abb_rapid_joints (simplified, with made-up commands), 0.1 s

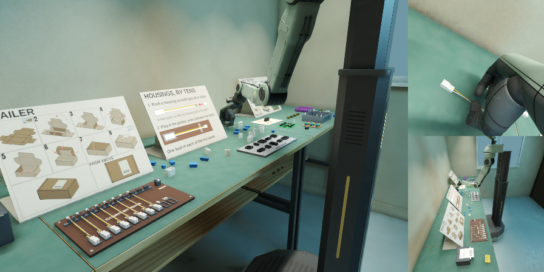R joints 42 23 72 14 -59 -23, 606 -387 794, 2 -1 -100, 93 -38 2, 2, tips 22 41 129, 24 71 131, 8 52 89, -13 49 80. Torso joints 674. Base. Camera -208 944 1157, 57 -78 -26, -81 -59 -2
MoveAbsJ [41.7,23.0,71.8,14.0,-59.2,-22.8], v10, fine, tool0;
g_MoveTo 1.6;
Set_thumb [21.9,41.3,128.9];
Set_index [24.0,71.5,130.8];
Set_middle [8.3,52.5,89.0];
Set_ring [-13.4,48.7,79.7];
Set_torso [674.2];
Set_base [0.0,0.0,0.0];

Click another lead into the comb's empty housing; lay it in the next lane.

MoveAbsJ [41.5,23.1,69.5,14.1,-56.7,-23.1], v100, fine, tool0;
g_MoveTo 1.7;
Set_thumb [21.8,40.7,128.9];
Set_index [23.8,71.8,130.8];
Set_middle [8.2,52.6,88.7];
Set_ring [-13.4,48.7,79.8];
Set_base [0.1,0.0,0.0];
